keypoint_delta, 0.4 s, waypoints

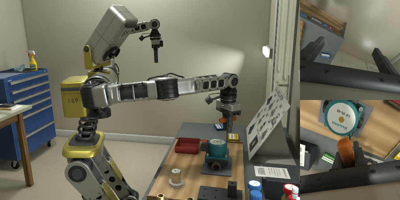R 311 444 1160, 0 100 0, -35 0 94, 17. L 28 211 1773, 0 100 0, 0 0 100, 110. Base. Camera 615, -1 25 97, 100 4 0

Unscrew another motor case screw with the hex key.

R501494501489500513508500483 L500500500 B500500500
